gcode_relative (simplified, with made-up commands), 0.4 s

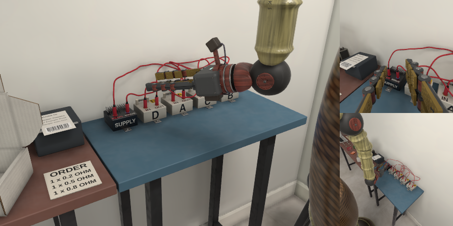R 600 43 904, 92 32 -23, 33 -94 -1, 40. Camera 29 509 1179, 67 -59 -44, -66 -75 -1

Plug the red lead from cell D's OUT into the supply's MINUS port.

G91 G1 X-12.7 Y-4.0 Z18.4 A-1.8 B1.9 C-0.7 S39.8
